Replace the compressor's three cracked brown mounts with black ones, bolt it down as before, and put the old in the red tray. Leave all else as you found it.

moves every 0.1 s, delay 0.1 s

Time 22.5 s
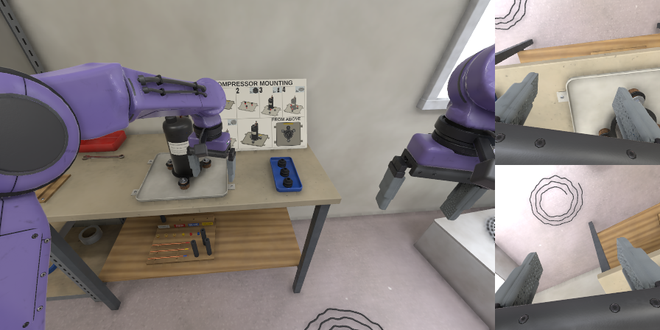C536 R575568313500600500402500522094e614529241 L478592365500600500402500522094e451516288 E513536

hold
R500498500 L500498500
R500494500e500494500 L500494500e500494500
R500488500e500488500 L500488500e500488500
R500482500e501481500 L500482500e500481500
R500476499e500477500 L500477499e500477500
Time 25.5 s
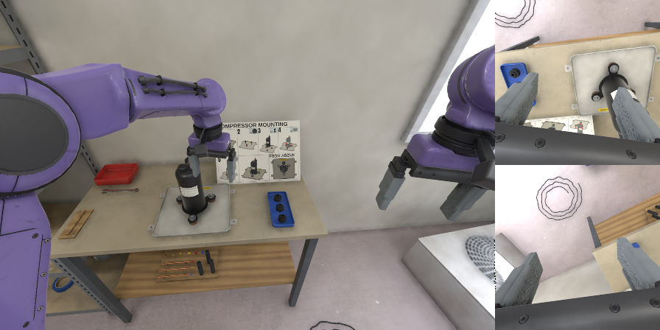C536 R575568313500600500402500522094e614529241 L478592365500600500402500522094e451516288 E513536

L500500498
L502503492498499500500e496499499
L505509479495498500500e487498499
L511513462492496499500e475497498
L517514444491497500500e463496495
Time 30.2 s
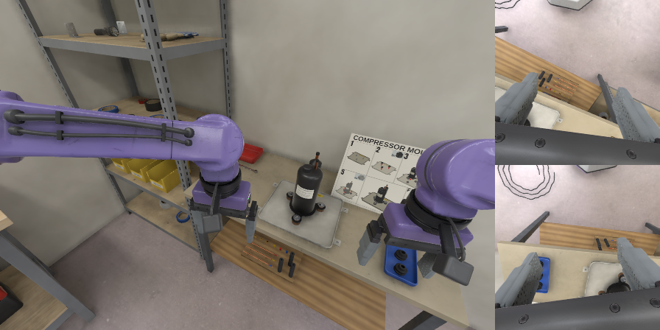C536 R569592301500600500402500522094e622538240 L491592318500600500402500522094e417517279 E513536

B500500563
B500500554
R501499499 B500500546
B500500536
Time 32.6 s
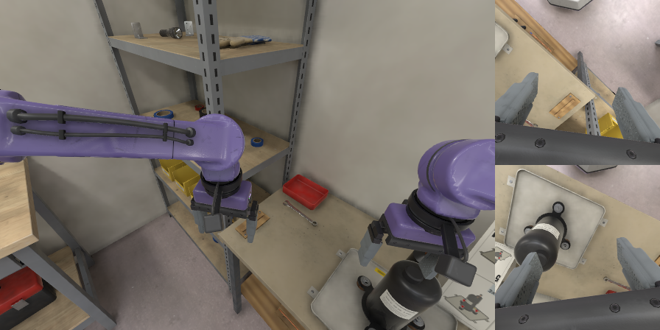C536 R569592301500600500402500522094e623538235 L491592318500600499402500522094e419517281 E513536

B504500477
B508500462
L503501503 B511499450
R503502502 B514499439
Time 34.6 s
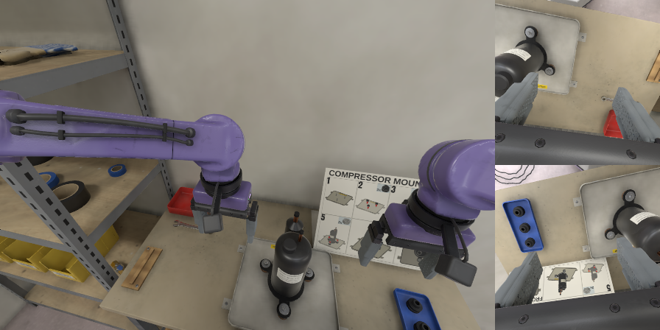C536 R569592301500600500402500522094e623538236 L491592319500600500402500522094e419517281 E513536

hold
hold
E499501
E488515
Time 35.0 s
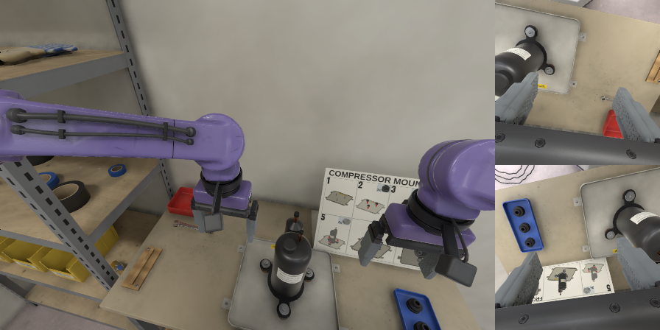C536 R569592301500600500402500522094e623538236 L491592319500600500402500522094e419517281 E513537

E469539
E452559
E450561
E464543
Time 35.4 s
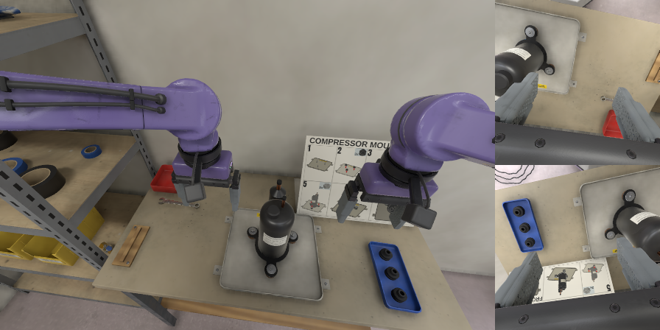C547 R558588313500600500400500507094e621534257 L478588318500600500400500506094e412513270 E504547

hold
hold
hold
hold
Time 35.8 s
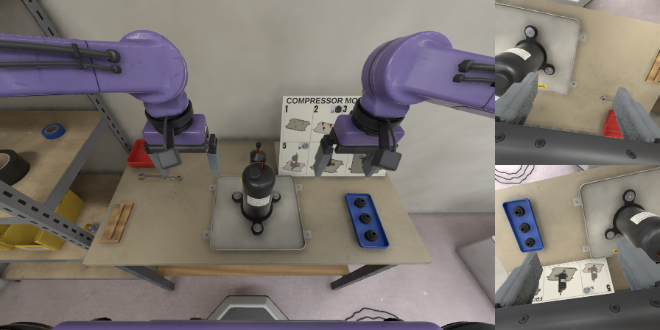C551 R552587317500600500400500500094e619533266 L472587318500600500400500500094e410512265 E500552

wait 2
R497510506499497501460 L502510507499503499460e494511515
R494521513499494503460 L504521515499506497460e492518527
R491535523498491505460 L507535526498509495460e494525537
R489544530498489507460 L508544533498511493460e500525538
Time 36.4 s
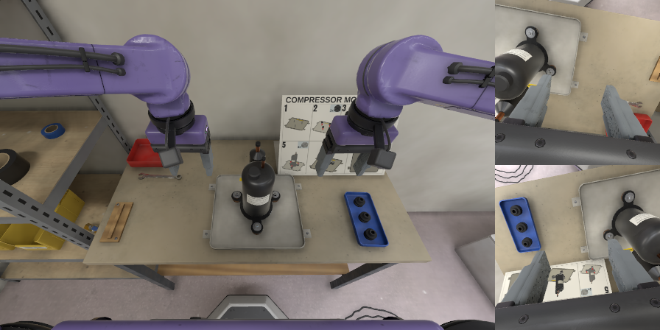C551 R551592321498600499400498495053e618536271 L473592321502600499400502505040e408517274 E500552

R488550533497487508460 L510550535498513492461e505527539
R487552533498486508481 L510551535498513492500e506530538
R487552532499486509500 L511551536499513491500e506535538
R486552532500487509500 L510551536499513491500e506540537
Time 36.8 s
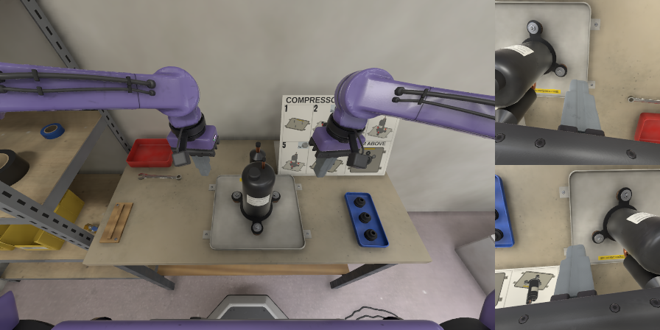C551 R546610332489599494403488479000e615545283 L477609333511599494403512520000e410528288 E500552

R486552531500487509500 L510552535500513491500e507542534
R486554529500488508500 L511554532500512492500e509544531
R487555522500490507500 L512555525501510493500e511543527
R487555515501493505500 L513555517501508494500e511540522
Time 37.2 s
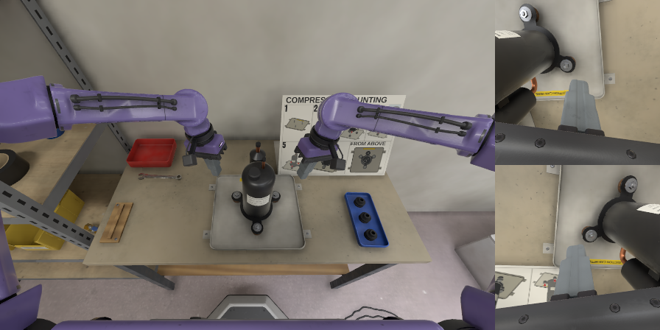C551 R541629343480597490409478464000e609556293 L481629346520597490409522535000e414544300 E500552

R488550506501496503500 L512550508501505496500e512532517
R489543501501498502500 L510543502e511525512
R492531498 L508533499
R494522497 L506523498
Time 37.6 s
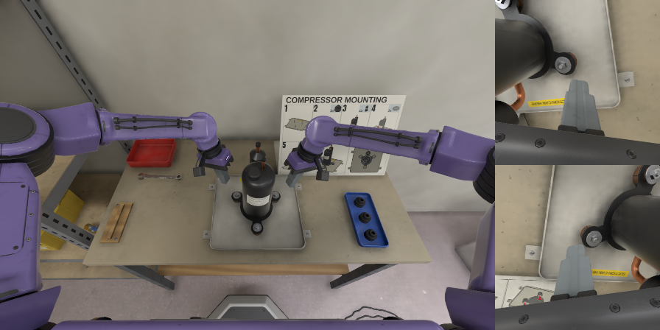C551 R537647345477597488412474459000e605564298 L485647349523597488412526540000e418555305 E500552

R497511498 L504512499
R499505499
hold
hold
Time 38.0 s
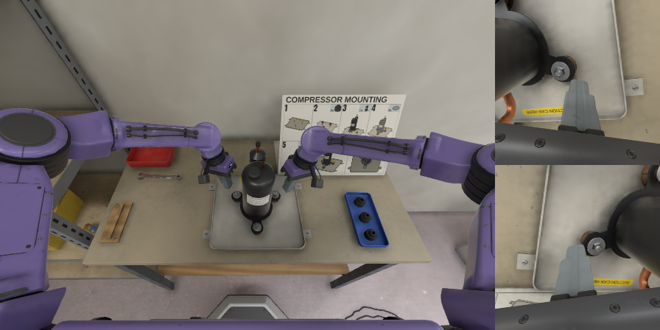C551 R536651345477597489412474459000e605565298 L486651348523597489412526540000e419556306 E500552

hold
R497506497 L504506500
R494512494500499500500 L508512500
R492515493 L510515500
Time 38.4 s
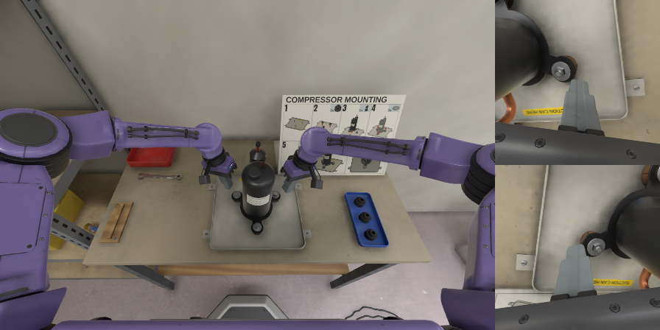C551 R535653344477597489413474459000e604566299 L487653348523597489412526540000e421557307 E500552

R493513494 L509513500
R492508494 L509508499
R490503496 L508503494
R487501509 L501501484
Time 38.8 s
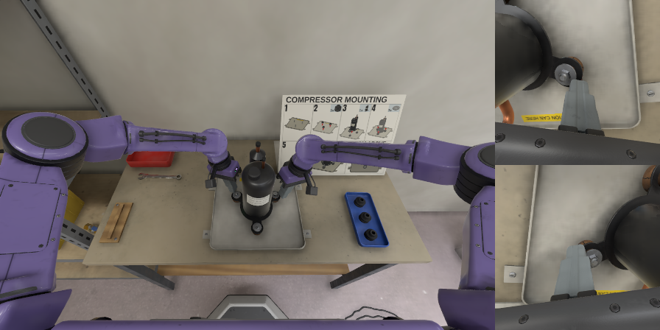C551 R532657342477597489413474458000e602567300 L491657348523597489412526540000e424559308 E500552

R487500521e483507510 L493500475e485491494
R490500523 L490501476499501499500
R498501513 L491501489
R508500493 L499501509
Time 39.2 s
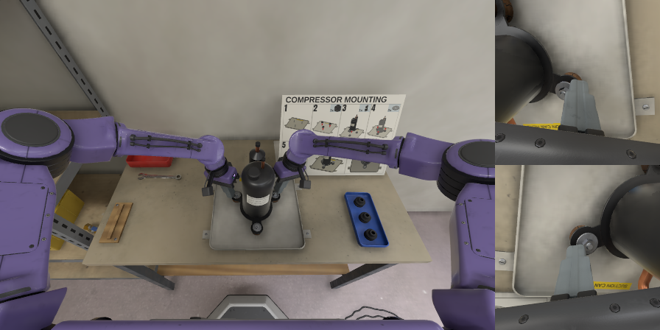C551 R530657348477597488413475458000e598568303 L488657342523597490412525541000e420556306 E500552

R513499480 L509499522
R508499479 L514499517
R498500489 L512499505
R489500507 L501500487
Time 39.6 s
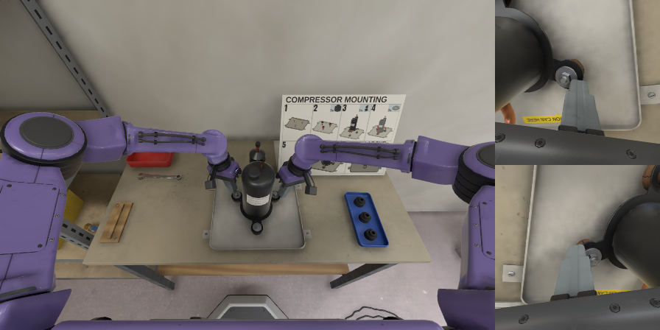C551 R531657342477597489413474458000e602567300 L490657348523597489412525541000e423559308 E500552

R485500521e482507511 L493500476
R490500521 L489500477
R499500510 L491500490
R508500492 L499500509
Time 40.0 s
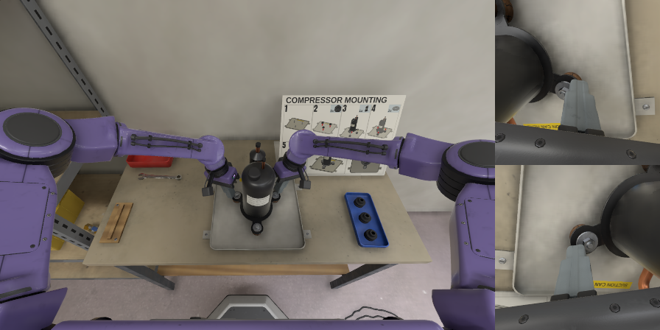C551 R529657348477597488413474458000e598569303 L488657342524597490412526541000e420556306 E500552

R513499480 L508499522e509513505
R507499480 L513499518
R498500489 L511500504
R489500507500500500500 L501500487
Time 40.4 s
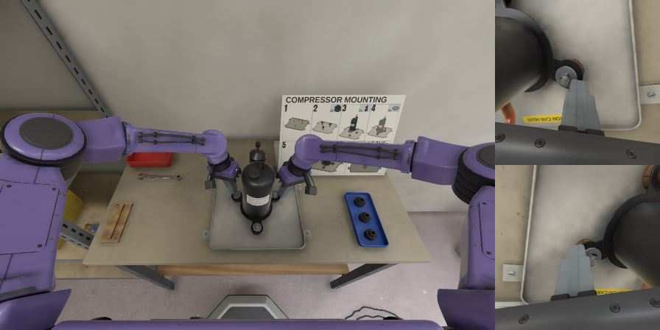C551 R531657342477597489413474458000e602567300 L490657348523597489412526541000e422559308 E500552

R486500520 L493500476
R489500521 L489500478
R499500511 L491500489
R509499492e511502494 L499500509
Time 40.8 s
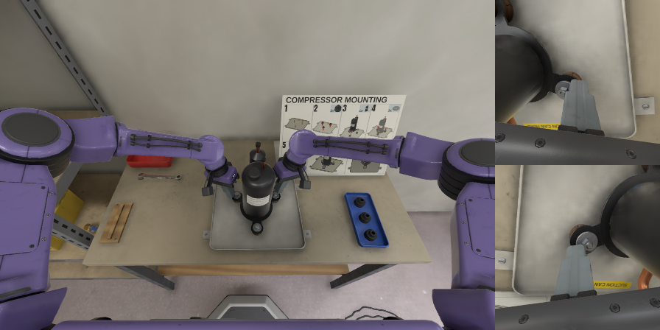C551 R529657348477597489413474458000e598568303 L488657342524597490412526541000e420556306 E500552

R513499480e520497488 L508499522
R507499479e516496490 L513499518
R497500489e503497498 L512499505
R488500507e489503507 L501500487
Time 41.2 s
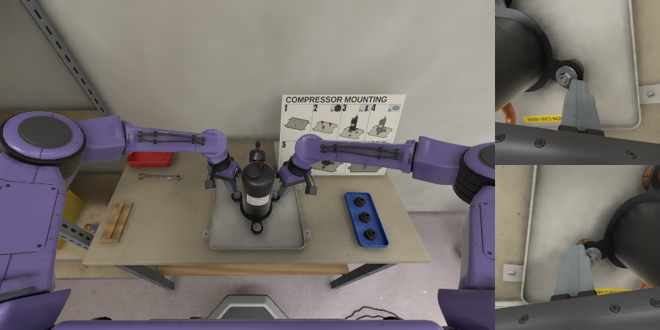C551 R531656342476597489413474458000e602567300 L490656348523597489412526541000e423559308 E500552

R485500520e482506511 L492501476
R490500520 L489501476
R499500510 L491501489
R508500493 L499501509
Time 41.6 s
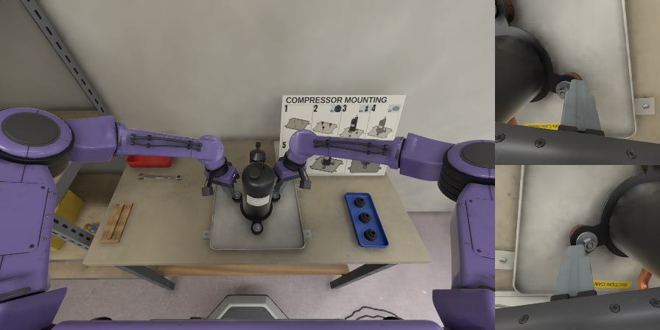C551 R529657348477597489413474458000e599569303 L488657342524597490412526541000e420556306 E500552

R513500480 L508499522
R507500479 L513499518
R498500488 L511499505e507506503
R489500507 L501500487
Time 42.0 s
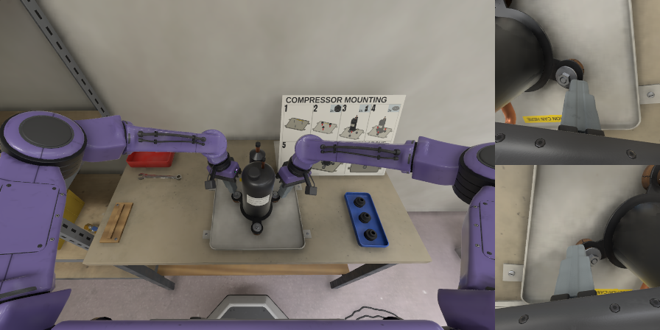C551 R531657342476597489413474458000e602567300 L490657348523597489412525541000e423559308 E500552

R486500521 L493500476
R489499522 L490500477
R498499511 L491501490
R509499492e511502494 L499500509
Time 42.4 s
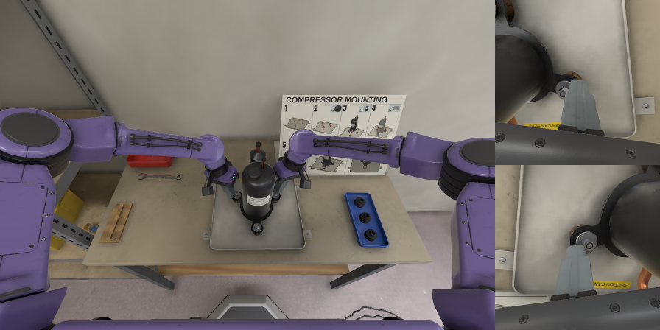C551 R529656348477597489413475458000e598568303 L488656342524597490412526541000e420556306 E500552

R513499479e522499487 L508499522
R507500479e515498491 L513499518
R497500489 L511500505
R489500507 L501501487
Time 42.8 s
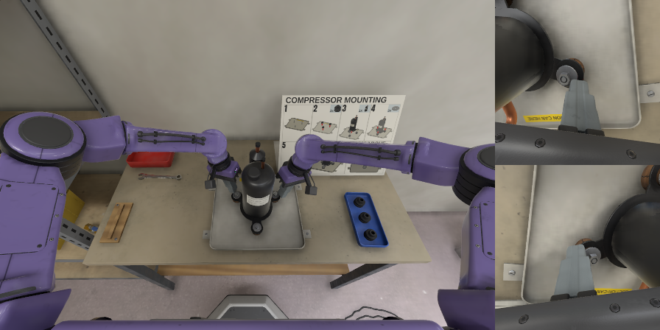C551 R531657342477597489413474458000e602567300 L490656348523597489412526541000e422559308 E500552

R486499521 L493500476
R490500521 L489500477
R498500513 L491501489
L499500508
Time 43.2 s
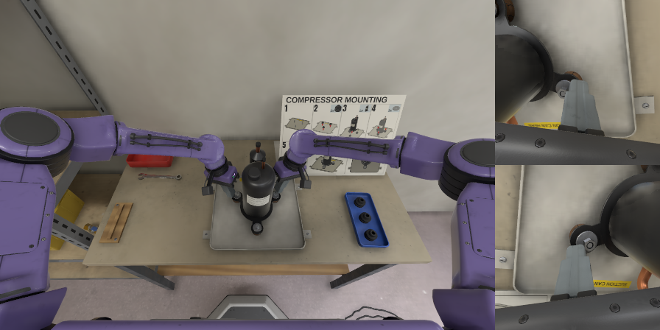C551 R529656348477597489413474458000e598568303 L488656342524597490412526541000e420555306 E500552

L507499523e509512505
L509499520e510510505
Le505507503
hold
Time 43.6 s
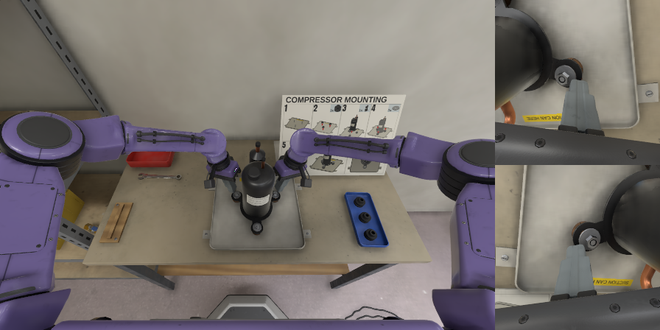C552 R530657348477597489413474458000e598568302 L490656348523597489412526541000e422559307 E500552

R500499499
L500499500
hold
hold
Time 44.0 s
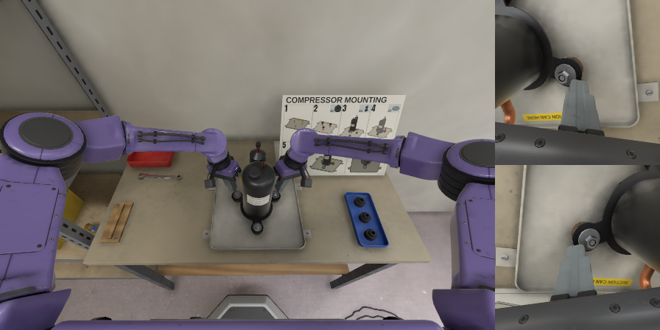C551 R530656349477597489413474458000e598568302 L490656348524597489412526541000e422559308 E500552

R506499488 L504500498
R510499478e518496489 L506500495
R506499477e515498491 L502500485
R497500488 L494500477
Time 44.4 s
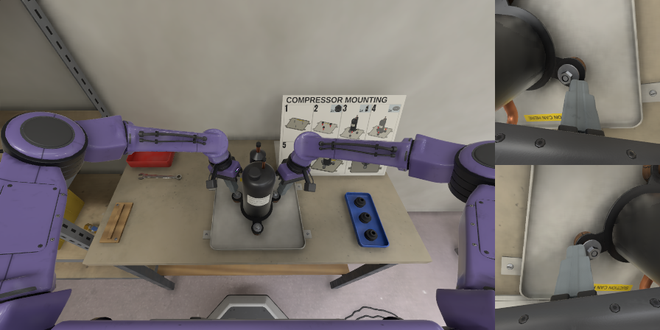C551 R532656343477597489413474459000e603567299 L491656347523597490412525541000e423558308 E500552

R489499506 L490500477
R486499519 L491501489
R490499521 L499500509
R498500513 L507500523
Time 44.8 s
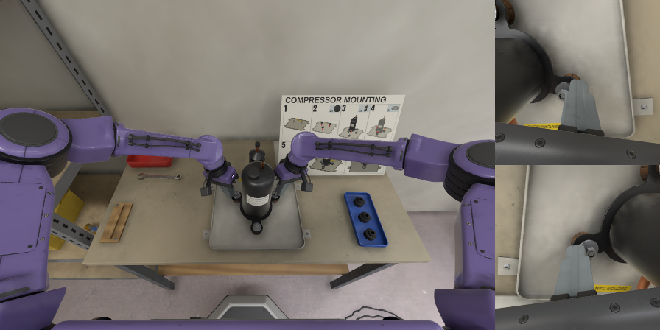C551 R529656347477597489413475458000e598568303 L488656344523597490412526541000e419556307 E500552

R507499495 L511500519
R513499480e520497488 L511500504
R508498478e516497490 L503499486
R498499487e505501497 L493499476
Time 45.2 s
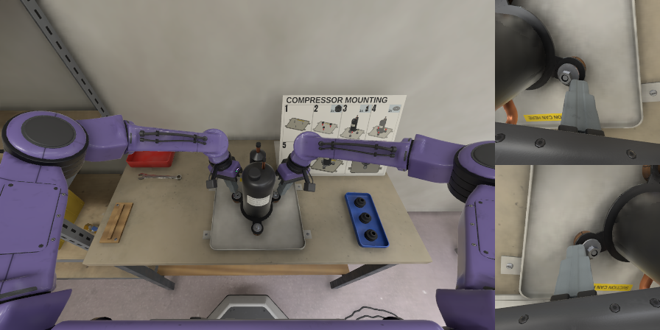C551 R532656343477597489413474459000e603567299 L490656347523597490412525541000e423558308 E500552

R488499506 L489499478
R486500519 L491500490
R490500521 L500500509
R498500512 L507499523e510514506
